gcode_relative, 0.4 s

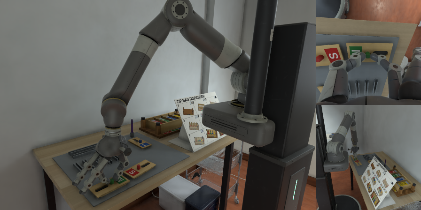R 249 524 42, -2 9 -100, -18 98 9, 12, tips 0 -20 174, 30 121 160, 0 15 176, -30 121 160. Base. Camera -404 749 493, 81 -54 -24, -55 -84 2

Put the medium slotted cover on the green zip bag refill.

G91 G1 X3.8 Y-4.7 Z24.0 A-0.2 B0.0 C-2.0 S0.0
M100 (thumb) 0.0 2.2 -0.9
M100 (index) 0.0 -10.4 5.7
M100 (middle) 0.0 -4.0 -0.9
M100 (ring) 0.0 -9.5 6.3
